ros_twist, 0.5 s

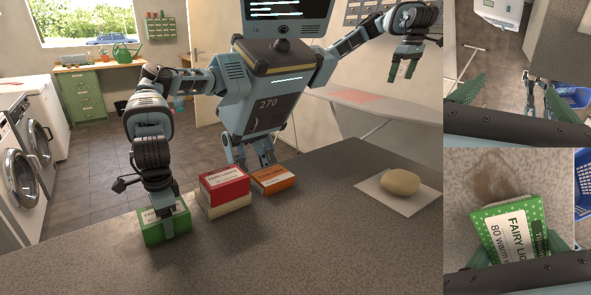R 460 -651 924, 0 -1 -100, -100 1 0, 79. L 421 344 1169, 0 0 -100, 0 -100 0, 110. Camera 915 -711 1376, -78 40 -48, 47 88 -2

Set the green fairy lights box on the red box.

right_twist: {linear: {x: 0.001, y: 0.011, z: 0.093}, angular: {x: 0.00, y: 0.00, z: 0.00}}
right_gripper: {position: 0.076}
left_twist: {linear: {x: 0.000, y: 0.000, z: 0.000}, angular: {x: 0.00, y: 0.00, z: 0.00}}
left_gripper: {position: 0.110}
